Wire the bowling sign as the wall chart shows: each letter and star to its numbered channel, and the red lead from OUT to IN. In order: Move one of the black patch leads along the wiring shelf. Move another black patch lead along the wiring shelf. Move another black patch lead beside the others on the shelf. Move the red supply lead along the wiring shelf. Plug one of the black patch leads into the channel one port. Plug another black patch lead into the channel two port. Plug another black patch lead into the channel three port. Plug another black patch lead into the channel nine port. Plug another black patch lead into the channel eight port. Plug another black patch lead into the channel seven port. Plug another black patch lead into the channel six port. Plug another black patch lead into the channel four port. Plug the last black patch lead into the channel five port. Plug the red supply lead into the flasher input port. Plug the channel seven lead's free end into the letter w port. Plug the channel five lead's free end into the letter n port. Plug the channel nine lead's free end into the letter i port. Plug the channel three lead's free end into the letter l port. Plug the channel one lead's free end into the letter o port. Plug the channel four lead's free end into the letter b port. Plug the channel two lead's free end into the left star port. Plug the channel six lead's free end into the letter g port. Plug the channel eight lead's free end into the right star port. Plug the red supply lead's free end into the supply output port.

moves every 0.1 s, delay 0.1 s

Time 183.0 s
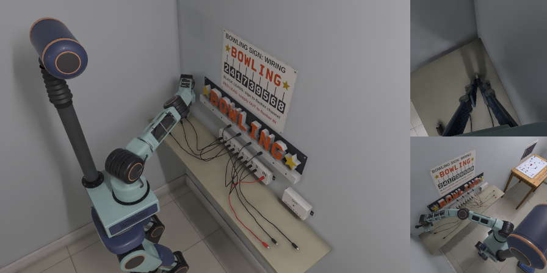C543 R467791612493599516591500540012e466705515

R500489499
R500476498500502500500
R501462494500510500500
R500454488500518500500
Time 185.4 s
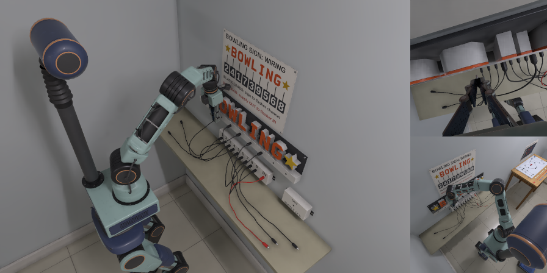C543 R510739542515598510556500417012e474640457

R504500503
R508500505
R508501506
R507501505
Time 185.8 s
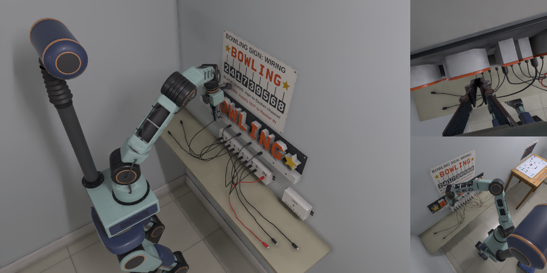C543 R512739543515598510557500418012e475640458

R507500504
R507499505
R508500506
R509500507
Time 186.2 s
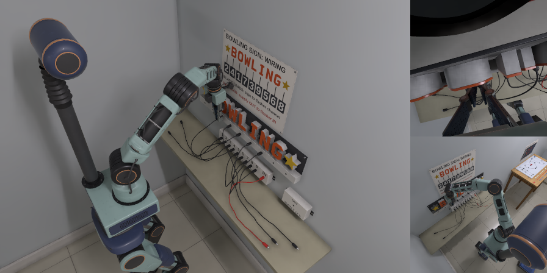C543 R515739545514599509556499417012e477642460

R509500507
hold
hold
hold
R503500503502500498514
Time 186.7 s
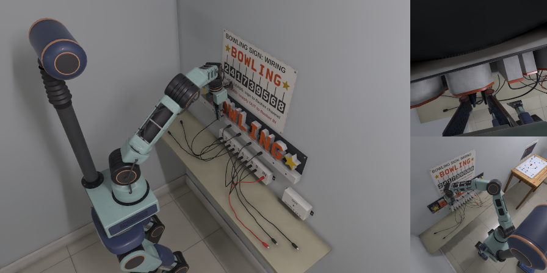C543 R515739546514599508556499417012e478644461

R501500501502500498510
R500500500501499499500
R499498501
R497490499
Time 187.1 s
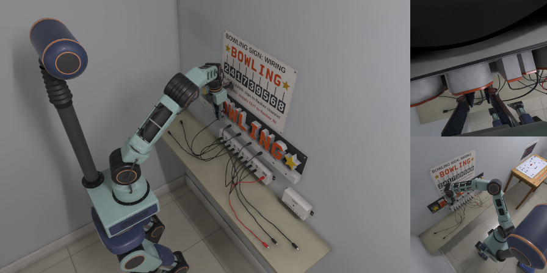C543 R516739545515598510557499418022e477643460

R493481498500499500500
R481477499500492500500e491490490
R468480504500484500500
R457493509500476500500
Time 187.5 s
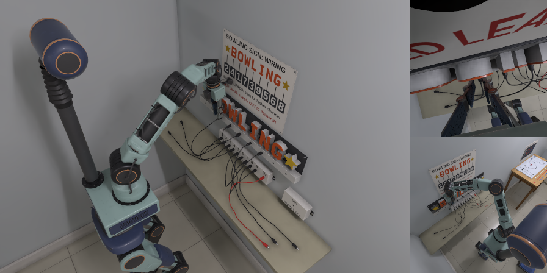C543 R511732545514598511561500421022e474640458

R451507516500471500500
R452519519500470500500
R454527520500470501500e512512512
R456532520500469501500e517518516
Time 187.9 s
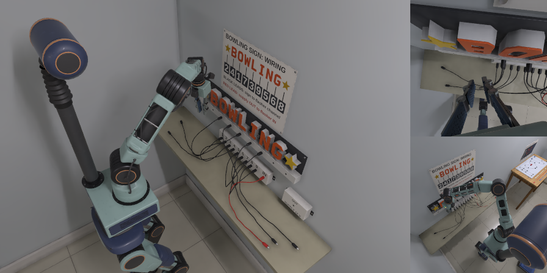C543 R492733551510598515587499451022e472638458

R459535520500469500500
R460536519500469500500
R462537518500470501500
R465538517500470501500
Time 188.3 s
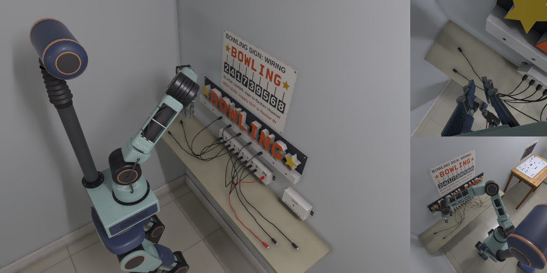C543 R471751561501599517600499502022e480649470

R466538517501470500500
R468538516501470500500e512534528
R470539515500471500500e511537528
R476537513500479500500
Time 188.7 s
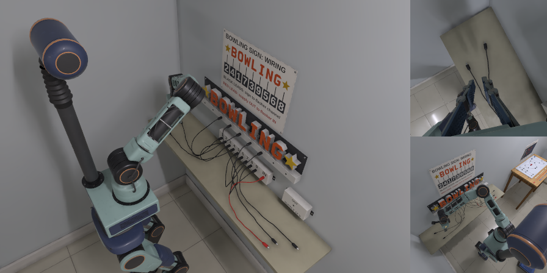C543 R457768568493599515589499546022e485664483

R480534510501487500500
R487527507
R492520504
R497511502500500500500
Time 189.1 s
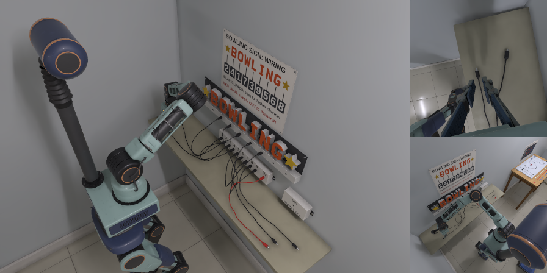C543 R449781572490599514579499561022e484671490

hold
hold
hold
R499505501500506500500
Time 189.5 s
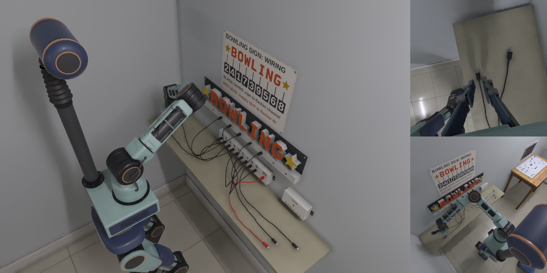C543 R449783573490599514579499561022e484673491

R498511502500510500500
R497515503500507500500
R498516503
R499515503
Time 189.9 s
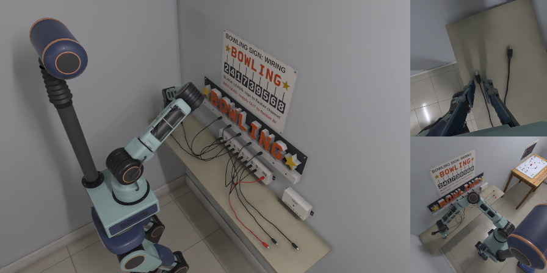C543 R448789574492599514585499553022e482675494

R499511503e501509504
R498506502
hold
hold
